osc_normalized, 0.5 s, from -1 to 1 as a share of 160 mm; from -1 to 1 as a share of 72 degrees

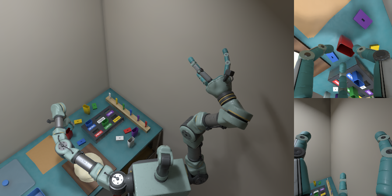R 230 -145 981, 96 21 18, 27 -86 -44, 142, tips 0 -82 147, 71 41 147, -71 41 147. L 549 559 127, 0 0 -100, 86 51 0, 49, tips 0 33 147, 28 -16 147, -28 -16 147. Base. Camera -376 213 1533, 63 -15 -76, -15 -99 7

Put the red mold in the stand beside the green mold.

[0.000, 0.000, 0.000, 0.000, 0.000, 0.000, -1.00, 0.000, 0.000, 0.000, 0.000, 0.000, 0.000, 0.000, 0.000, 0.000, 0.000, -0.003, -0.099, 0.000, 0.000, 0.000, 0.31, 0.000, 0.000, 0.000, 0.000, 0.000, 0.000, 0.000, 0.000, 0.000, 0.000, 0.000, 0.000]
